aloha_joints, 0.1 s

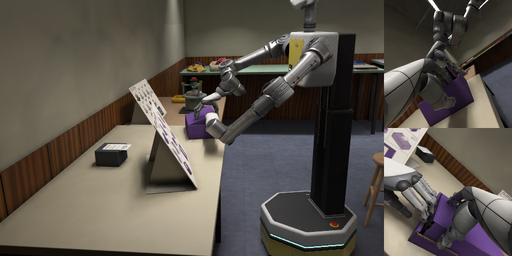R joints 65 26 -86 106 21 -86 101, 620 39 885, 12 0 -99, 99 -1 12, 99, tips 9 -7 134, 25 108 135, 6 109 135, -11 109 131. L joints 53 49 -94 72 14 58 42, 600 112 852, 0 -74 -68, 0 68 -74, 40, tips 14 -23 134, 24 -79 135, 6 -79 135, -11 -79 131. Torso joints 745. Base. Camera 846 1962 1385, -7 -96 -28, -100 8 -3
[0.925, 0.854, -1.636, 1.249, 0.249, 1.019, 0.734, 0.38, 0.014, -0.023, 0.134, 0.024, -0.079, 0.135, 0.006, -0.079, 0.135, -0.011, -0.079, 0.131, 1.139, 0.462, -1.492, 1.855, 0.375, -1.503, 1.757, 0.95, 0.009, -0.007, 0.134, 0.025, 0.108, 0.135, 0.006, 0.109, 0.135, -0.011, 0.109, 0.131, 0.745, 0.000, 0.000, 0.000]

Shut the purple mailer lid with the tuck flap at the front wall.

[0.927, 0.849, -1.648, 1.242, 0.241, 1.007, 0.740, 0.24, 0.014, -0.023, 0.134, 0.024, -0.078, 0.135, 0.006, -0.059, 0.129, -0.011, -0.079, 0.131, 1.138, 0.478, -1.482, 1.880, 0.409, -1.506, 1.751, 0.79, 0.010, -0.002, 0.135, 0.025, 0.104, 0.136, 0.007, 0.103, 0.137, -0.011, 0.109, 0.131, 0.745, 0.000, 0.000, 0.000]
